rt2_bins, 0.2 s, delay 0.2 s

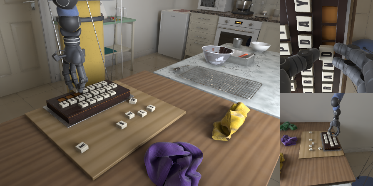R 551 -338 84, 2 0 -100, -99 -13 -2, 24, tips 0 -24 176, 15 23 178, -15 23 178. Base. Camera 1334 -627 475, -69 56 -46, 61 79 4

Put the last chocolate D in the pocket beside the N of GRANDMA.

0 128 128 128 128 128 128 239 128 128 128 128 128 128 128 128 128 128 128 128
